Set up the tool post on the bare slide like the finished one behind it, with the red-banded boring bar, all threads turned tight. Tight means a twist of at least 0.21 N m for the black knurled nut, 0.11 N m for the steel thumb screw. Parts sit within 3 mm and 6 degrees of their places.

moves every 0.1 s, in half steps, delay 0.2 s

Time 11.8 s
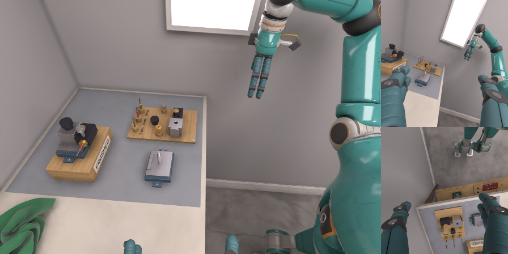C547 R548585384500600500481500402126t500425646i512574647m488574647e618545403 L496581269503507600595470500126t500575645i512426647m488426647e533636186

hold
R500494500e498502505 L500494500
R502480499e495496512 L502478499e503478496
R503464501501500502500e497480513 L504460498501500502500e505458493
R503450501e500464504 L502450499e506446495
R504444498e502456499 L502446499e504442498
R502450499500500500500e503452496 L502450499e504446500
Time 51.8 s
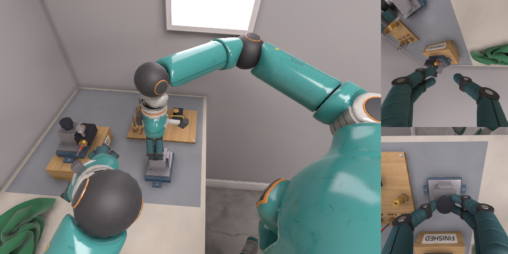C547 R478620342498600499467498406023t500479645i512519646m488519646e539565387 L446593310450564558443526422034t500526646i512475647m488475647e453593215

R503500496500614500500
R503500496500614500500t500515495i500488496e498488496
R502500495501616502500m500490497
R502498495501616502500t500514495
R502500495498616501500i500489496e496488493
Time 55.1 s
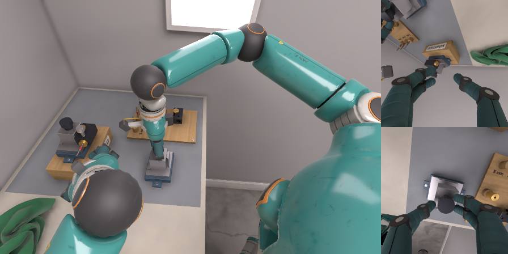C547 R479620341501600502455499589033t500474645i512525647m488524647e538559385 L446593310450564558443526422034t500526646i512475647m488475647e453593215

R501500502500386500500
R501502502500386500500e504510507
R501500502502384499500
R501500502502384499500
R499500503499384498500e503508505
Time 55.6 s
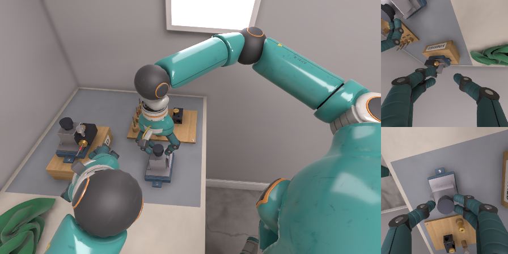C547 R479620341498600501400498502034t500474645i512525647m488524647e539561386 L446593310450564558443526422034t500526646i512475647m488475647e453593215

R499500503499384498500
R498500501502386499500
R498500501502384499500
R498500501499384498500e501506502
R498500501499384498500
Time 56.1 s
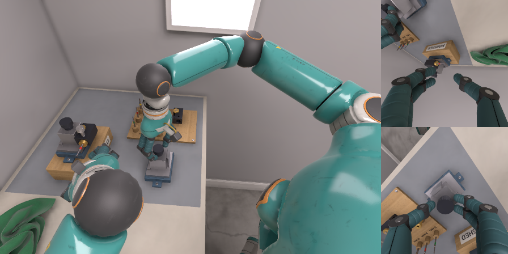C547 R479620341498600500452499412034t500474645i512525647m488524647e539564387 L446593310450564558443526422034t500526646i512475647m488475647e453593215

R498500501500384500500
R499502498500384500500
R499500498502384499500e496504497
R497498499502384499500
R497500499500384500500
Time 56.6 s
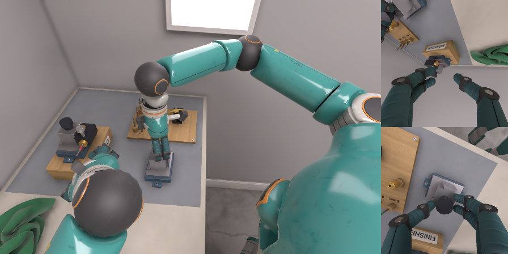C547 R478620341499600498555498416034t500474645i512525647m488524647e538566387 L446593310450564558443526422034t500526646i512475647m488475647e453593215

R499500498499384498500e495504496
R499500498501384497500
R499500498500384500500
R501502497500392500500
R502500499500432500500
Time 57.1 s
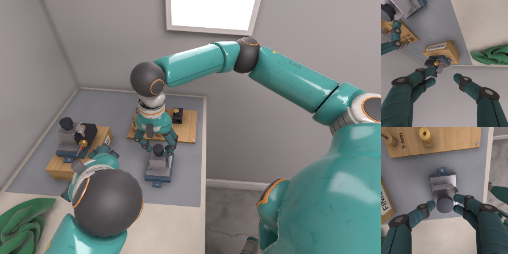C547 R478620341502600498599499510034t500474645i512525647m488524647e537568386 L446593310450564558443526422034t500526646i512475647m488475647e453593215

hold
hold
hold
R500500500500500500500t500504500i500494499m500495500
hold
Rt500504500i500494500
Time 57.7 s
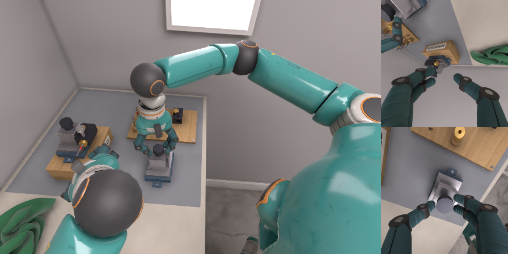C547 R478620341502600499592499539033t500474645i512525647m488524647e537569386 L446593310450564558443526422034t500526646i512475647m488475647e453593215

Rt500500501i500499500m500499500
Rt500509497i500493498m500494498
Rt500517493i500487495m500488495
Rt500519492i500486495m500486495
Rt500517493i500486495
R500498500500526500500t500515495i500487496m500489497e502490499
R500498500500572500500
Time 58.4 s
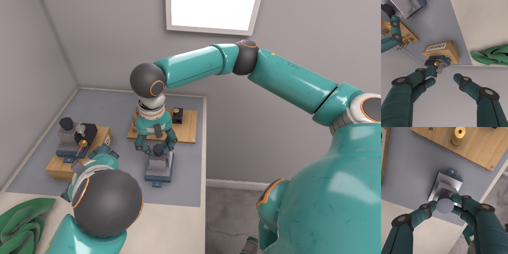C547 R478620341502600499592499539023t500479644i512520646m488518646e537569386 L446593310450564558443526422034t500526646i512475647m488475647e453593215

R501500502501604502500
R501500502501614502500t500515495i500488496m500490497e505494506
R501500502500616500500t500514495i500489497m500491497
R502500504498616501500i500490497
R504500503501616502500e507490505
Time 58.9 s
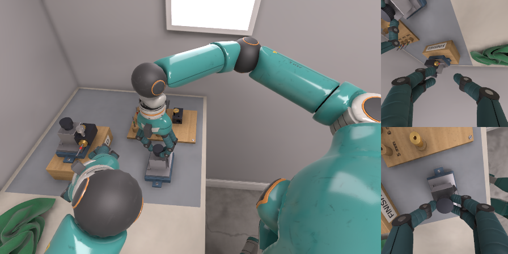C547 R478620341500600498588499453023t500478645i512519646m488518646e537567386 L446593310450564558443526422034t500526646i512475647m488475647e453593215

R504500503501616502500t500515494i500488496m500490497
R503500501500616500500t500517494i500487496m500489497
R504500500500616500500t500517493m500489496e503490501
R504500500500616500500
R504500500500616500500t500516494i500488496
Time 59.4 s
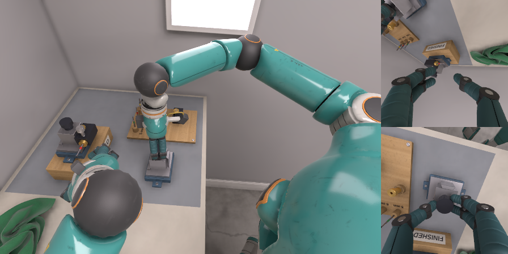C547 R478620341498600498499498400023t500478645i512519646m488518646e539565387 L446593310450564558443526422034t500526646i512475647m488475647e453593215

R506500499500616500500e502488499
R505500497501616502500
R504500495501616502500
R504500495500614500500e497488495
R504498495498614501500
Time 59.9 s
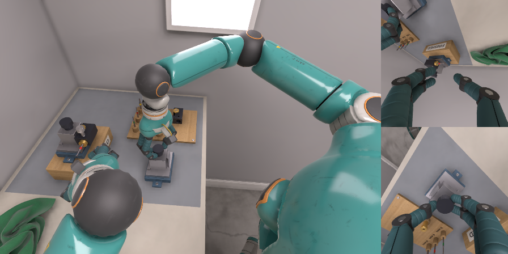C547 R478620342498600501411498455023t500479645i512520646m488518646e539563387 L446593310450564558443526422034t500526646i512475647m488475647e453593215

R502498495498616501500
R502500495500616500500e496488493
R502500495500616500500
R500498496500616500500
R500498496498616501500e496488493
